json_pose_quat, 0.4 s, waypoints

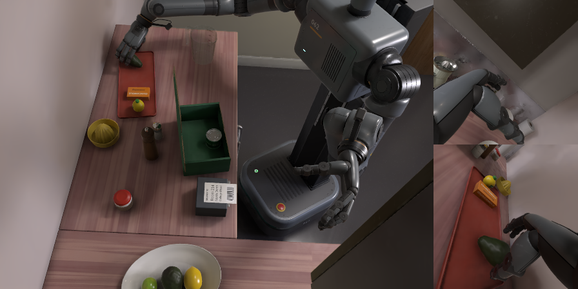R 584 -559 58, 31 -20 -93, 78 62 13, 79, tips 17 -1 124, 28 94 125, 6 94 124, -17 93 121. L 505 398 452, 98 -13 -13, -13 -99 3, 96, tips 17 13 122, 29 -106 123, 6 -107 125, -18 -107 121. Base. Camera 866 572 1135, -30 -46 -84, -88 48 5
{"right": {"position": [0.584, -0.559, 0.058], "rotation": [0.189, 0.437, 0.879, -0.020], "gripper": 0.079, "thumb": [0.017, -0.001, 0.124], "index": [0.028, 0.094, 0.125], "middle": [0.006, 0.094, 0.124], "ring": [-0.017, 0.093, 0.121]}, "left": {"position": [0.505, 0.398, 0.452], "rotation": [0.054, 0.751, -0.041, 0.657], "gripper": 0.096, "thumb": [0.017, 0.013, 0.122], "index": [0.029, -0.106, 0.123], "middle": [0.006, -0.107, 0.125], "ring": [-0.018, -0.107, 0.121]}, "base": [0.000, 0.000, 0.000]}

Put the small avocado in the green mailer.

{"right": {"position": [0.589, -0.562, 0.033], "rotation": [0.190, 0.437, 0.879, -0.021], "gripper": 0.066, "thumb": [0.017, 0.006, 0.124], "index": [0.028, 0.089, 0.125], "middle": [0.006, 0.086, 0.124], "ring": [-0.016, 0.084, 0.121]}, "left": {"position": [0.504, 0.398, 0.452]}}
